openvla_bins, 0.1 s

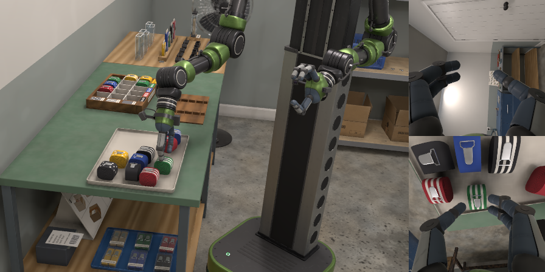R -129 50 1622, -7 89 45, 17 -43 88, 39, tips 0 -29 145, 12 28 147, -12 28 147. L 251 -128 1425, -67 13 -73, -10 96 26, 55, tips 0 37 135, 12 -35 135, -12 -36 136. Base. Camera 845, 7 -89 -44

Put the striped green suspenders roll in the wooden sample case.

128 132 130 128 128 128 88 128 126 128 128 130 128 128 130 128 128 128 128 128 128 128 112 128 128 128 128 128 128 128 128 128 128 128 128
